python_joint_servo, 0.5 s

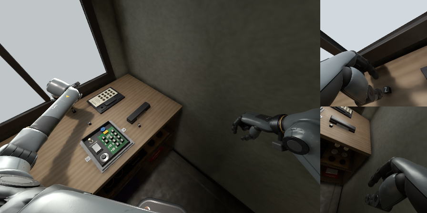R joints -9 58 3 142 60 -73 6, 438 -249 194, 0 0 -100, 82 57 0, 7, tips 17 30 124, 25 63 125, 6 44 75, -13 40 67. L joints 12 54 -7 70 19 -72 75, 522 673 67, 0 0 -100, -24 -97 0, 11, tips 17 -27 124, 25 -66 125, 6 -44 75, -13 -40 67. Torso joints 689. Base. Head 11 48. Camera 127 15 642, 65 13 -75, 20 -98 0
right.servo_j([-0.158, 1.015, 0.051, 2.478, 1.055, -1.280, 0.110])
right.gripper.move(0.007)
right.move_thumb(0.017, 0.030, 0.124)
right.move_index(0.025, 0.063, 0.125)
right.move_middle(0.006, 0.044, 0.075)
right.move_ring(-0.013, 0.040, 0.067)
left.servo_j([0.217, 0.946, -0.119, 1.226, 0.339, -1.263, 1.308])
left.gripper.move(0.011)
left.move_thumb(0.017, -0.027, 0.124)
left.move_index(0.025, -0.066, 0.125)
left.move_middle(0.006, -0.044, 0.075)
left.move_ring(-0.013, -0.040, 0.067)
torso.move(0.689)
base.move(0.000, 0.000, 0.000)
head.move(0.200, 0.843)

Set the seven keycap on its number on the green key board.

right.gripper.move(0.008)
right.move_index(0.025, 0.064, 0.125)
right.move_ring(-0.013, 0.040, 0.066)
left.servo_j([0.236, 0.908, -0.154, 1.152, 0.309, -1.201, 1.324])
left.move_thumb(0.017, -0.028, 0.124)
left.move_index(0.025, -0.065, 0.125)
base.move(0.000, 0.000, 0.001)
